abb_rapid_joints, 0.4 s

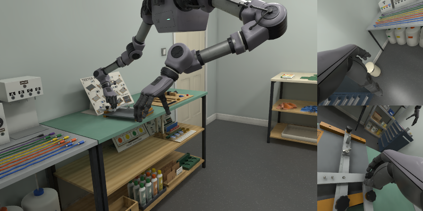R joints 4 43 47 77 -89 -136, 236 -555 79, 0 0 -100, -15 99 0, 21, tips 15 28 125, 22 65 125, 5 64 126, -11 40 66, -27 38 60. L joints -47 62 130 7 -43 56, 321 390 278, 0 0 -100, -100 0 0, 96, tips 15 12 123, 26 -105 124, 5 -106 125, -16 -106 122, -40 -102 103. Torso joints 783. Base. Camera 646 1191 541, -38 -89 -26, -91 41 -4
T_ROB_R: MoveAbsJ [4.1,42.7,47.1,76.7,-89.0,-136.4], vmax, fine, tool0;
T_ROB_R: g_MoveTo 21.4;
T_ROB_R: Set_thumb [14.8,28.2,124.8];
T_ROB_R: Set_index [22.1,65.1,125.1];
T_ROB_R: Set_middle [5.0,64.0,125.6];
T_ROB_R: Set_ring [-11.3,40.4,65.8];
T_ROB_R: Set_little [-27.1,37.9,59.6];
T_ROB_L: MoveAbsJ [-47.4,61.5,130.4,7.3,-43.3,56.1], vmax, fine, tool0;
T_ROB_L: g_MoveTo 96.0;
T_ROB_L: Set_thumb [15.0,12.0,123.1];
T_ROB_L: Set_index [25.9,-105.4,124.4];
T_ROB_L: Set_middle [5.0,-106.2,125.3];
T_ROB_L: Set_ring [-16.1,-106.3,121.7];
T_ROB_L: Set_little [-39.7,-102.0,103.2];
Set_torso [783.5];
Set_base [0.0,0.0,0.0];

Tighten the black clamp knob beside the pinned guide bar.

T_ROB_R: MoveAbsJ [-19.0,51.0,65.4,106.1,-54.5,-99.3], vmax, fine, tool0;
T_ROB_R: g_MoveTo 2.3;
T_ROB_R: Set_thumb [16.6,43.1,120.1];
T_ROB_R: Set_index [22.0,58.4,123.3];
T_ROB_R: Set_middle [5.0,56.4,122.1];
T_ROB_R: Set_ring [-11.4,40.5,61.1];
T_ROB_R: Set_little [-27.1,37.9,56.6];
T_ROB_L: MoveAbsJ [-47.3,61.5,130.4,7.2,-43.3,56.1], vmax, fine, tool0;
Set_base [-0.1,-0.2,0.0];
